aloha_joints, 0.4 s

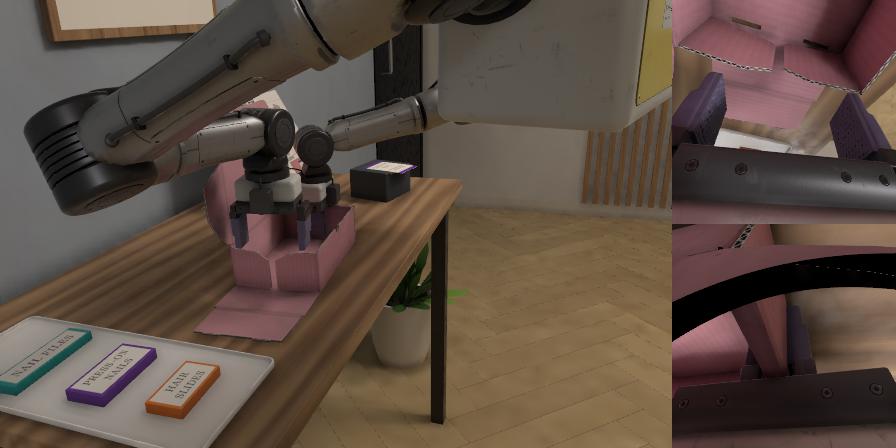R joints 52 29 -76 81 58 -78 28, 539 -166 808, 1 0 -100, 39 -92 0, 9. L joints 61 27 -89 105 61 -86 18, 433 62 882, 1 1 -100, -88 -47 -1, 94. Torso joints 405. Base. Camera -195 646 1207, 61 -72 -34, -78 -63 -5
[1.064, 0.463, -1.550, 1.838, 1.071, -1.508, 0.313, 1.00, 0.910, 0.513, -1.335, 1.405, 1.016, -1.365, 0.484, 0.09, 0.405, 0.000, 0.000, 0.000]

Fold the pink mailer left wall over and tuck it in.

[0.989, 0.605, -1.484, 1.981, 0.999, -1.669, 0.902, 1.00, 0.904, 0.507, -1.339, 1.392, 1.013, -1.360, 0.481, 0.00, 0.405, 0.000, 0.000, 0.000]
